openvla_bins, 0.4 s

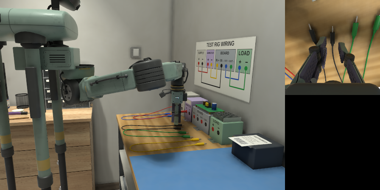R 165 123 1058, 0 98 19, -14 19 -97, 26. Base. Camera 1194, 0 -98 -19

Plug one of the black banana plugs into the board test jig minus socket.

128 148 132 128 128 129 0 128 128 128
